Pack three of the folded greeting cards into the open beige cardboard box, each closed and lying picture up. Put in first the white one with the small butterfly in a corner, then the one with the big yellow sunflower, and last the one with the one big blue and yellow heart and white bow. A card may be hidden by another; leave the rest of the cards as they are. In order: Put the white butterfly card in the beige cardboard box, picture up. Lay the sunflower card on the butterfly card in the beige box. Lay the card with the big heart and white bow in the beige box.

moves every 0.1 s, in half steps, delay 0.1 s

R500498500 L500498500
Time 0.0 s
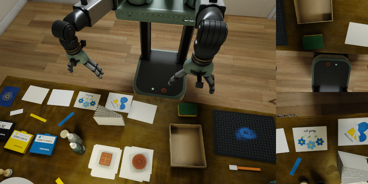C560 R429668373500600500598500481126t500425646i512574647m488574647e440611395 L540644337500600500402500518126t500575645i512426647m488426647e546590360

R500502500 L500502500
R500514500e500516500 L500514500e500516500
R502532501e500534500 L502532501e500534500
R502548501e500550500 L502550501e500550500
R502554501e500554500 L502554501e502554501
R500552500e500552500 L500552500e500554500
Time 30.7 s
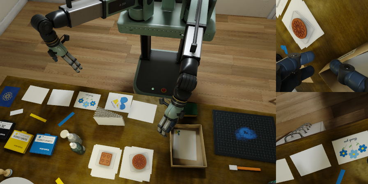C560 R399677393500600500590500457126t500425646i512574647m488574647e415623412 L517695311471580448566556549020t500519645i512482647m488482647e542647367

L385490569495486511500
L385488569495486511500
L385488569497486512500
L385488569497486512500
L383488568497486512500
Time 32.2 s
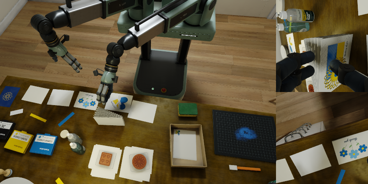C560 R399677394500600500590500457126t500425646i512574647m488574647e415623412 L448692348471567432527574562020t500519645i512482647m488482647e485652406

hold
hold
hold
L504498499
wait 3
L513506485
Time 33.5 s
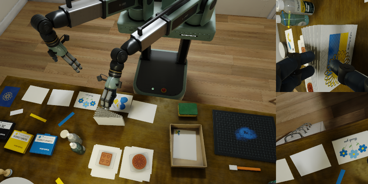C560 R399677394500600500590500457126t500425646i512574647m488574647e415623412 L453696342471567432526574562020t500519645i512482647m488482647e488654401

L506512500
L503508503
L503506505
L503506505
L504506507
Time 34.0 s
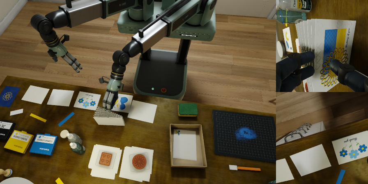C560 R399677394500600500590500457126t500425646i512574647m488574647e415623412 L454699342472567432526574562020t500519645i512482647m488482647e490657401

L504504507
L505502510
L505500510
L505498510
L505494510
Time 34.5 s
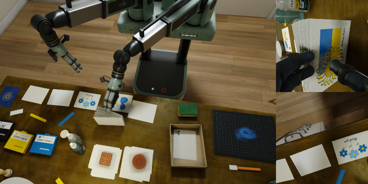C560 R399677394500600500590500457126t500425646i512574647m488574647e415623412 L455700344471567431526574562020t500519645i512482647m488482647e491658402

L504490507
L504490507
L503492505503498497500
L501496504507496491500
L498500499512492481500
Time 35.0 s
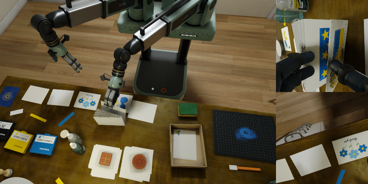C560 R399677394500600500590500457126t500425646i512574647m488574647e415623412 L456698345473568432527573563020t500519645i512482647m488482647e491656404

L498502499516486473500
L497504497520484468500
L496504499520484466500
L495504496523484465500
L497504497523482465500
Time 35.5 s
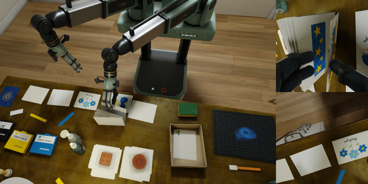C560 R399677394500600500590500457126t500425646i512574647m488574647e415623412 L455700345495580440534558574020t500519645i512482647m488482647e479652399

L497504497521482464500
L496504499520484468500
L496502499513490477500
hold
hold
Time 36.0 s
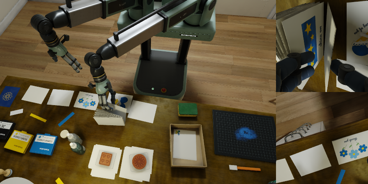C560 R399677394500600500590500457126t500425646i512574647m488574647e415623412 L455701345520586453536538585020t500519645i512482647m488482647e463649390

hold
hold
L501500502t500495500i500506500m500506500
L503500503
L503500505t500495500i500506500m500506500
L503500505t500495500i500506500m500506500
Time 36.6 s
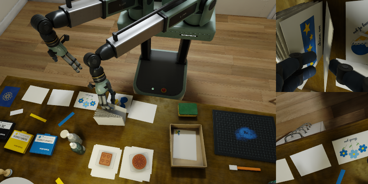C560 R399677394500600500590500457126t500425646i512574647m488574647e415623412 L455701345521586453536538585013t500516645i512485647m488486647e462650390

L503500505501500502500t500495500i500506500m500506500
L503500505t500495500i500506500m500506500
L503500503t500495500i500506500m500506500
L503500503t500495500
L503500505t500498499i500502499m500502499
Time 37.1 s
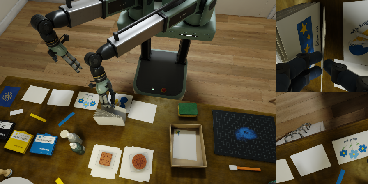C560 R399677394500600500590500457126t500425646i512574647m488574647e415623412 L455702347520586453536538585000t500509646i512493647m488493647e463650391

L505500505t500494497i500505497m500505497
L505500505t500490494i500508495m500508495
L505496505
L504492507t500490495i500508496m500508496
L507484512i500508497m500508497
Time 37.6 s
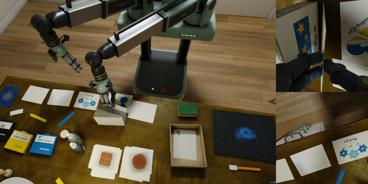C560 R399677394500600500590500457126t500425646i512574647m488574647e415623412 L456702348520586453536538585000t500508645i512495646m488495646e463650392

L510476524
L514466531
L518464526506506493500
L518464516512514487500
L525466501518520480500
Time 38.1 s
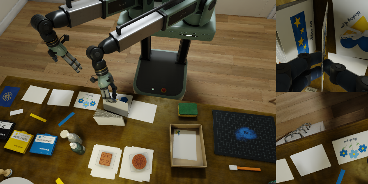C560 R399677394500600500590500457126t500425646i512574647m488574647e415623412 L458697352521586454537537585000t500508645i512495646m488495646e465645396

L536466492522526475500
L557466477525530472500
L576466466528534468500
L595470452530536467500
L606472443528536468500
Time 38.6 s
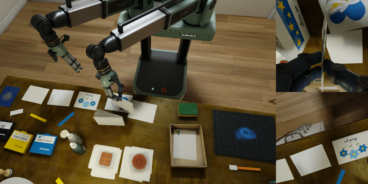C560 R399677394500600500590500457126t500425646i512574647m488574647e415623412 L468690350529588464559513580000t500508645i512495646m488495646e469638389

L613478439525536470500
L614482437523534471500
L614486437522532473500
L612490434520530474500
L613492432517530476500
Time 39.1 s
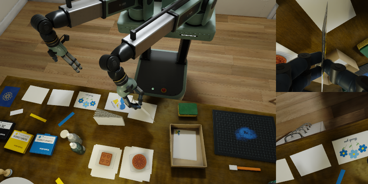C560 R399677394500600500590500457126t500425646i512574647m488574647e415623412 L492685337541587472578483561000t500508645i512495646m488495646e484635373

L611494432515532475500
L611496432516532473500
L611498432516532473500
L611502432516534473500
L609506433515536471500
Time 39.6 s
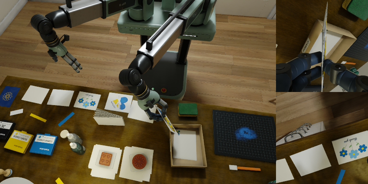C560 R399677394500600500590500457126t500425646i512574647m488574647e415623412 L517684322550582472584461537000t500508645i512495646m488495646e500637360

L604516436514540466500
L594524442514544465500
L571532456514542465500
L545534473513538468500
L522526488509524477500
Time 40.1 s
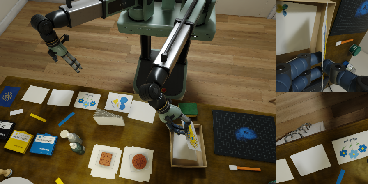C560 R399677393500600500590500457126t500425646i512574647m488574647e415623412 L539688308560572464578438506000t500508645i512495646m488495646e514645352

hold
hold
hold
hold
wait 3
L499498502
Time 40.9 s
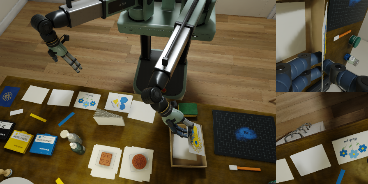C560 R399677393500600500590500457126t500425646i512574647m488574647e415623412 L542691306563567461572431495000t500508645i512495646m488495646e515651353

hold
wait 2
L502522499
L503548497498502499500
L505564497
L505560497
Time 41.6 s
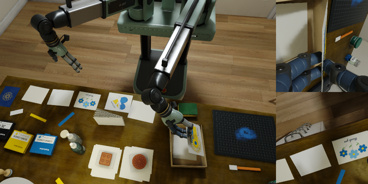C560 R399677394500600500590500457126t500425646i512574647m488574647e415623412 L542695306563567460572430495000t500508645i512495646m488495646e515654353

L502548499501502504500
L500538500504504509500
L498524499511508520500
L496516501516512530500
L494510498519514537500
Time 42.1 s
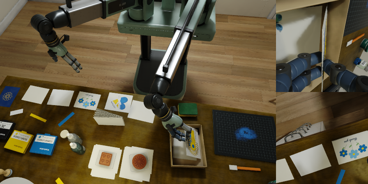C560 R399677393500600500590500457126t500425646i512574647m488574647e415623412 L542706306558571460575434492000t500508645i512495646m488495646e517661353

L494510500521516537500
L492514498523516538500
L492514498523514536500
L494510498516510525500
L498504499509506513500
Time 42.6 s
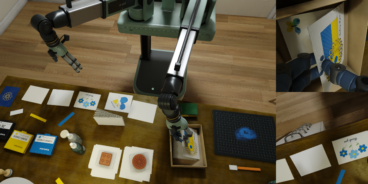C560 R399677394500600500590500457126t500425646i512574647m488574647e415623412 L540710306532589468588459474000t500507644i512494647m488494647e529655349

Li500510495m500510495
hold
hold
Lt500492497i500511495
hold
L502502501
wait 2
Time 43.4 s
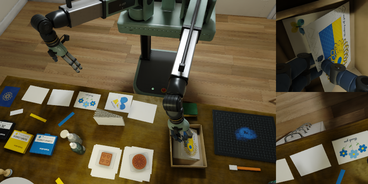C560 R399677394500600500590500457126t500425646i512574647m488574647e415623412 L539710306526592470589465471000t500507644i512493647m488494647e531654348

hold
L501498504t500494498i500508496m500508496
L499494510t500498499i500503499m500503499
L496492513t500501500i500499500m500499500
L496492513t500503500i500497500m500497500
L496492513502498501500t500505500i500495499m500495499
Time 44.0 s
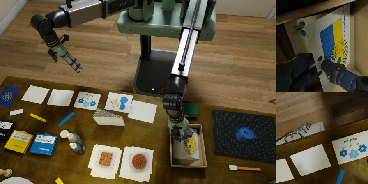C560 R399677393500600500590500457126t500425646i512574647m488574647e415623412 L539710307526592471589465471000t500508644i512492648m488492648e531654349

L499490512t500513501i500488499m500488499
L499482510t500513501i500490499m500490499
L500474508t500506501i500494500m500494500
L498462506
L499454502
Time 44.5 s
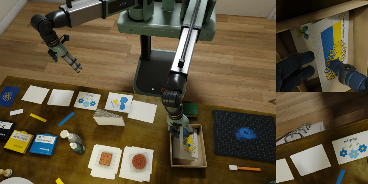C560 R399677394500600500590500457126t500425646i512574647m488574647e415623412 L539707310526592471589466471022t500521645i512481647m488482647e531651351

L500448500t500499500
L502450501
L502464501
hold
hold
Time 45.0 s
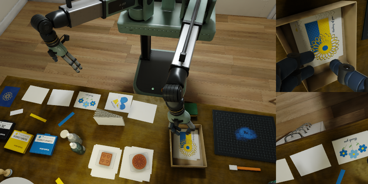C560 R399677394500600500590500457126t500425646i512574647m488574647e415623412 L539697310526592471589466471021t500519646i512481647m488482647e531643351

L500498500
hold
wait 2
L497492503497488503500t500511500i500489500m500489500
L493486509494476507500t500523500i500477500m500477500
L487482517490466507500t500530500i500470500m500470500
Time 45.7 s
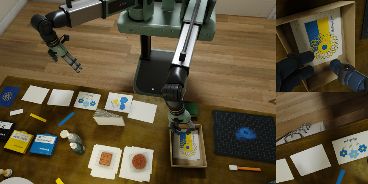C560 R399677393500600500590500457126t500425646i512574647m488574647e415623412 L538697310526592472590466473024t500521646i512480647m488480647e530642351

L478484527489462509500
L463488541487456511500i500487499m500487499
L451494555484450512500
L433502572482444513500
L422510584479442515500
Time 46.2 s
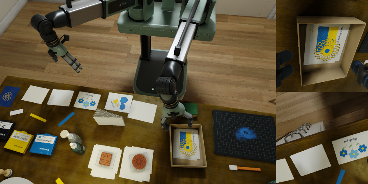C560 R399677394500600500590500457126t500425646i512574647m488574647e415623412 L532694317528592471596472505083t500551646i512450647m488450647e524640358

L413516592479444517500
L410520595479446517500
L408524594478448519500
L407526592476450518500
L406526590476450518500
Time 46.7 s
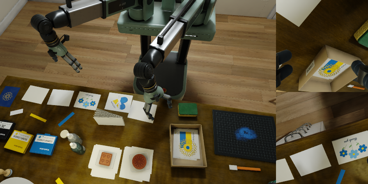C560 R399677394500600500590500457126t500425646i512574647m488574647e415623412 L513698337530590469587488548084t500551646i512450647m488450647e508644377

L406528590476450520500
L406530588475450522500
L404530587473450523500
L405532585469448527500
L405536583468446530500
